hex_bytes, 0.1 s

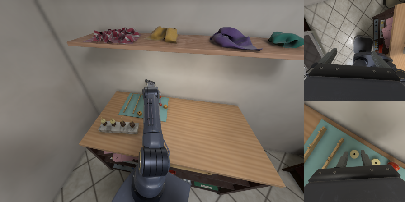R -59 705 850, -22 87 45, 90 0 44, 41. L -466 292 -131, 0 100 0, 44 0 90, 110. Base. Head -64 43. Camera 1576, 0 69 73, 100 0 0

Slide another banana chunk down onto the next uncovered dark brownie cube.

7D280184F800800800A0C800800800800800800000800800800800800
